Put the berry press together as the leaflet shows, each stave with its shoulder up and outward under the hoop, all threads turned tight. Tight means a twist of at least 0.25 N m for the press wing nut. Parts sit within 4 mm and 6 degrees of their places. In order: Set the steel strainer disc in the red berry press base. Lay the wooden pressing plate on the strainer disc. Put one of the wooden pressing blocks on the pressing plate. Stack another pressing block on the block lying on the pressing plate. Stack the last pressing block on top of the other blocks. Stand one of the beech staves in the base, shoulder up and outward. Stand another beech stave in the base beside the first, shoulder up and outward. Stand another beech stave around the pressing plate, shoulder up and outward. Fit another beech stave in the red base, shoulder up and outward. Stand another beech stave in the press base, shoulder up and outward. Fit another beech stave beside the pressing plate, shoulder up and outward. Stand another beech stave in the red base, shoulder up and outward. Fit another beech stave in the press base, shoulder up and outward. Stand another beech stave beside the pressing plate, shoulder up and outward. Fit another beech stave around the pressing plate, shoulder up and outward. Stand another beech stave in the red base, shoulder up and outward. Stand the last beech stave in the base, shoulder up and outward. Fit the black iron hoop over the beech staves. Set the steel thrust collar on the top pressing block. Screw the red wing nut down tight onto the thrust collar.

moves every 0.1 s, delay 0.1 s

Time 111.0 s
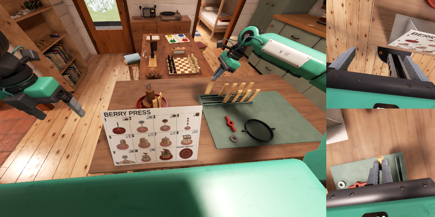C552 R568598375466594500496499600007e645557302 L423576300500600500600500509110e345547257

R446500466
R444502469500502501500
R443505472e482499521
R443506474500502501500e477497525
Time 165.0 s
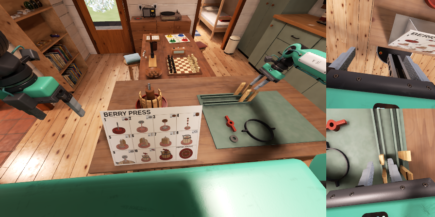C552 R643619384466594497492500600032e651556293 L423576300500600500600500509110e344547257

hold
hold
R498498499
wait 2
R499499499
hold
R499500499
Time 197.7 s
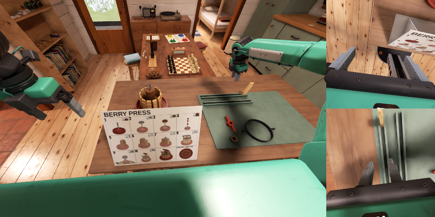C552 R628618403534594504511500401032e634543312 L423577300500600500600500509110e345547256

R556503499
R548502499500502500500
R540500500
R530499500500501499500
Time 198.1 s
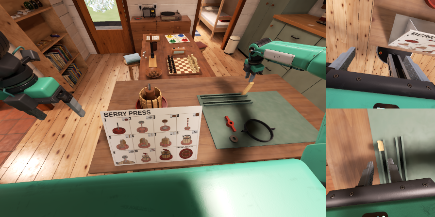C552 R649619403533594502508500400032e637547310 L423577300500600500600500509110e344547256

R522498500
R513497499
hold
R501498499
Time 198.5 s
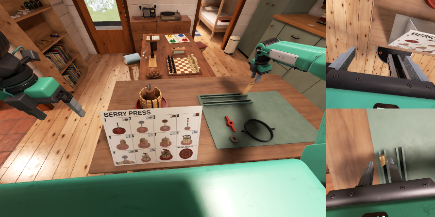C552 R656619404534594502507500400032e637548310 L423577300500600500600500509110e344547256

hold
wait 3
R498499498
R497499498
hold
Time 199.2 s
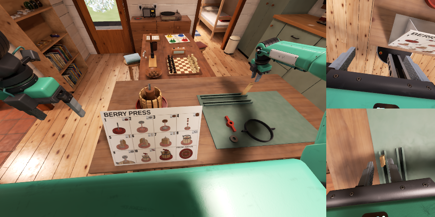C552 R655619404534594502507500400032e637548310 L423577300500600500600500509110e344547256

hold
R501505498
R503511498501499500494
R503515498
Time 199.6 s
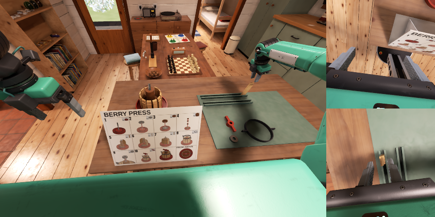C552 R655619403534594503507500400032e637548310 L423577300500600500600500509110e345547257

R501515498500500500496
R500513499
R500510499
R499506499
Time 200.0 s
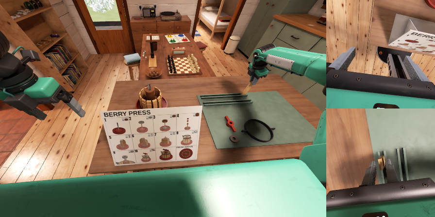C552 R656626403534594503508500400022e637551310 L423577300500600500600500509110e344547257

R499502499500500500478
hold
hold
hold
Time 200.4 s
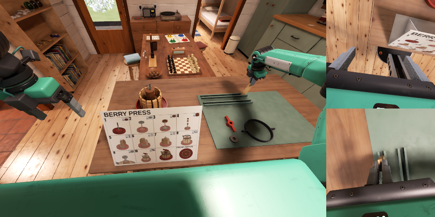C552 R656628403534594503508500400007e637552311 L423577300500600500600500509110e345547256

R500498498
R500488498e498493501
R499476499
R496461499501498500500
R492452498500496500500
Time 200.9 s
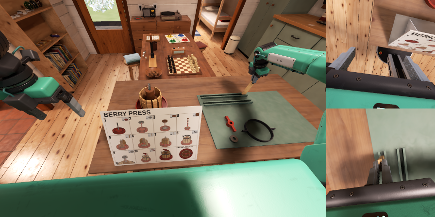C552 R655619403534594504509501400007e638547309 L423576300500600500600500509110e344547256

R481447498500490500500
R468447499500482500500
R455454499500475500500
R447463499500470500500e502482492
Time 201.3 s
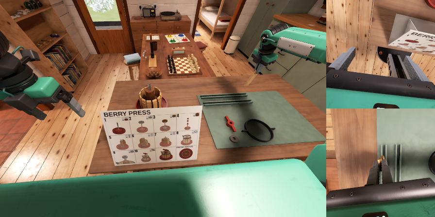C552 R643598403532594512533501405007e640539304 L423576300500600500600500509110e344547257

R441474499500467500500
R438481499500466500500
R436487498500466501500
R435491498499466501500
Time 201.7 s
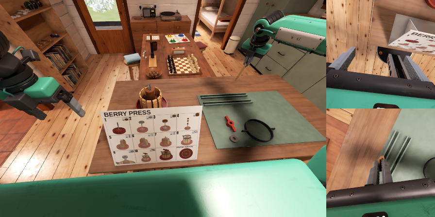C552 R621590403525594524569500427007e641535302 L423577300500600500600500509110e345547257

R435496498500466501500e492495508
R435499498500466500500
R435501498500466500500
R434503498500466501500
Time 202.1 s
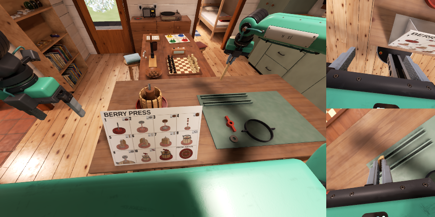C552 R590589402509594533597499475007e638533305 L423577300500600500600500509110e345547257

R435505497500467501500e484501518
R436506497500467501500e480499520
R436508497500466501500
R436509497500466501500
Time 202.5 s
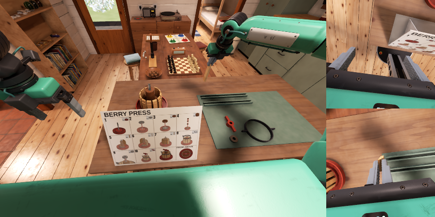C552 R563592400492594532597500524007e630533313 L423577300500600500600500509110e345547257

R436510497500466500500
R437511496500466500500
R437513496500466501500
R438514495501467501500e465513526
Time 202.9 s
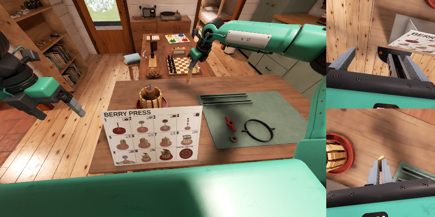C552 R536597399478594524573500568007e619538323 L423577300500600500600500509110e345547257

R438515495501467501500e462514525
R438515494500467501500e457515525
R439518493500467500500
R440518493501469501500
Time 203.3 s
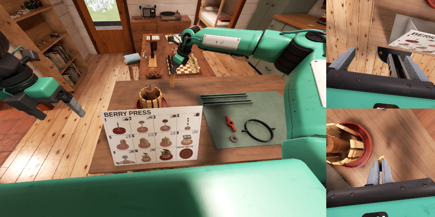C552 R513603397469594512539501592007e606542331 L423577300500600500600500509110e345547256

R446518492500476501500
R453517491500484500500
R462516489501490500500
R471515488501495501500
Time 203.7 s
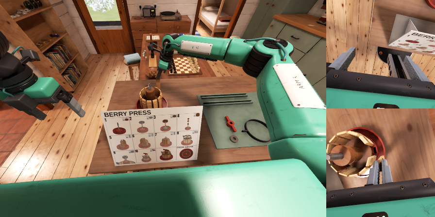C552 R491611393467594502508501600007e588549338 L423577300500600500600500509110e345547256

R484512489
R493510489
R499505494500500500500
R501501497
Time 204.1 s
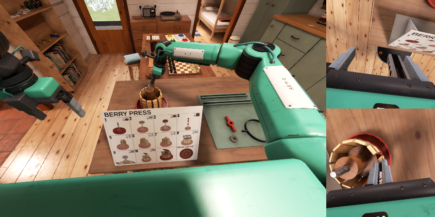C552 R484617389466594501505500600007e582553340 L423577300500600500600500509110e345547256

hold
hold
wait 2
R503499499
hold
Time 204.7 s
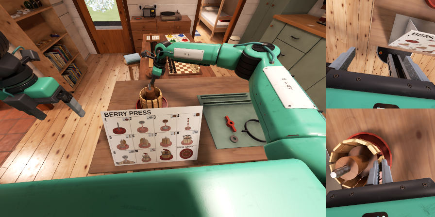C552 R484617389466594501505501600007e582553340 L423577300500600500600500509110e345547256

R503498499
hold
hold
hold
R497501496
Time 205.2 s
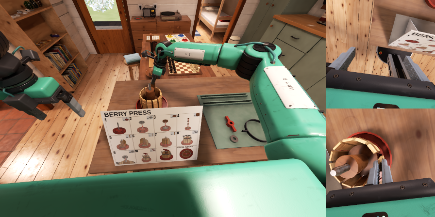C552 R485617389466594501505501600007e583552339 L423577300500600500600500509110e345547256

R494503493
R495504493
R499505497
R501506499
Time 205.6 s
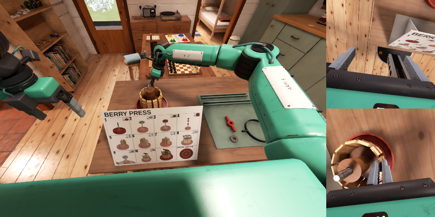C552 R483619387466594501505501600007e582553340 L423577300500600500600500509110e345547256

R502507499
R501508499
R501509499
R501509499
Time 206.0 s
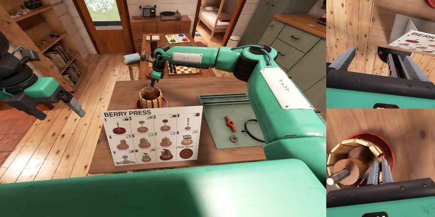C552 R483622387466594501505501600007e582555340 L423577300500600500600500509110e345547256

R501507499
R501504499
R501502499
hold
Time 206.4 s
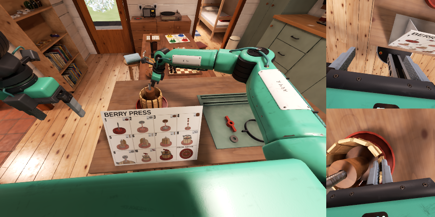C552 R483624388466594501505501600007e582556340 L423577300500600500600500509110e345547257

hold
hold
R501502499500500500515
hold
hold
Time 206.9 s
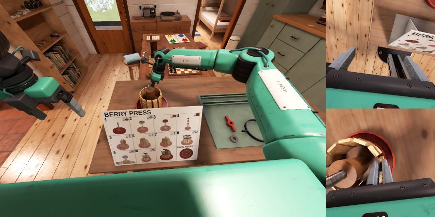C552 R483625387466594501505501600022e581557340 L423577300500600500600500509110e345547257

hold
R501492498
R501482499
R511476500
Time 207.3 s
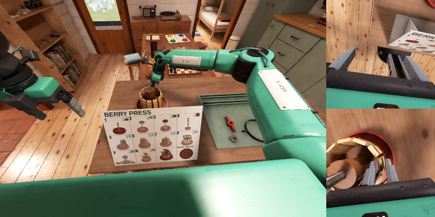C552 R483623387466594501505501600022e582555340 L423577300500600500600500509110e345547256

R528476502e519486496
R546483504500499498518
R559490505500498497500
R565498503500497495500
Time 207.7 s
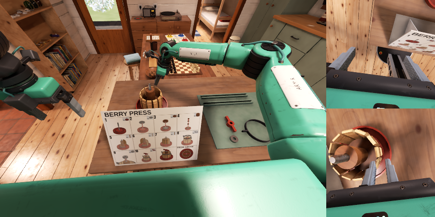C552 R493616389467595501505500600025e590551338 L423577300500600500600500509110e345547257

R566501503500497494500
R565504502500496493500
R565506500500496493500e532498485
R565507498500496493500e531498484
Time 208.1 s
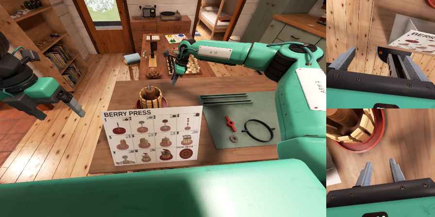C552 R520616391475597500500500600040e607550332 L423577300500600500600500509110e345547256

R565508496500497493500e532501482
R565509494500497494500e531501481
R565510493500497494500
R565510491500496494500
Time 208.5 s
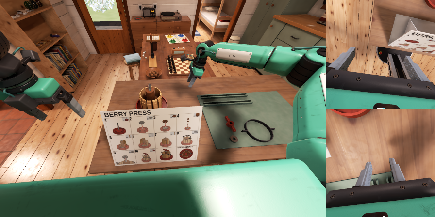C552 R547620390484599499495500600040e621550324 L423577300500600500600500509110e345547256

R564510489500496495500
R563511487500497496500
R563511485500497496500e527503474
R563512483500497496500
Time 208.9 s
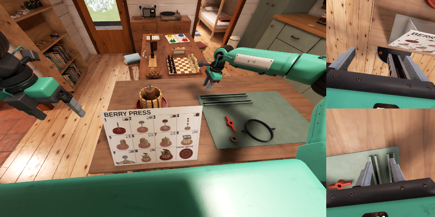C552 R577625385491600499489500599040e638552309 L423577300500600500600500509110e345547256

R561512482501497497500
R561513480501497497500
R561513478500497497500
R560513477500497497500
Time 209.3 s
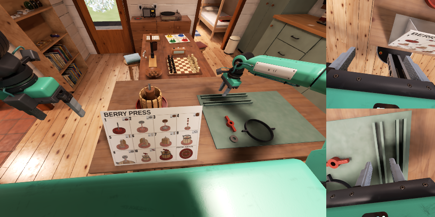C552 R600630379495600500485499599040e647554299 L423577300500600500600500509110e345547257

R558513476500497498500e518505469
R555513477500497498500e516504469
R550512478500498498500e513504472
R543512481500498498500
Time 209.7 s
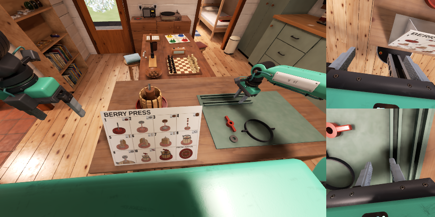C552 R628637369498600500480500598040e657557281 L423577300500600500600500509110e344547257

R535510485
R527508489
R519506492
R512504495
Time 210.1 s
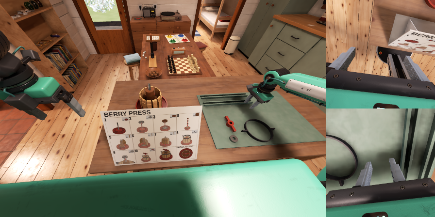C552 R641641364499600500478500598040e659559276 L423577300500600500600500509110e344547257

hold
hold
hold
hold
